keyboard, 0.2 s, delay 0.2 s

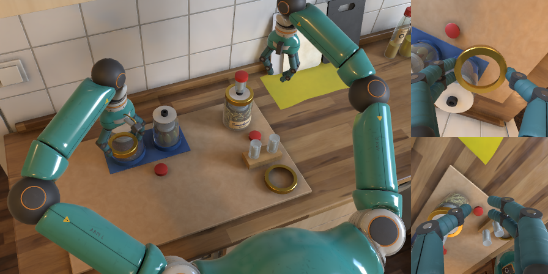R 231 822 927, 1 100 -1, 91 -1 -42, 24, tips 0 -21 145, 12 20 147, -12 20 147. L -196 847 676, 0 100 0, -71 0 -71, 69, tips 0 46 145, 12 -40 147, -12 -41 147. Base. Camera 1021, 2 77 64, 100 -2 0

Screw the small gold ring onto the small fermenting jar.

L> d27 r5 w38 q1 x15
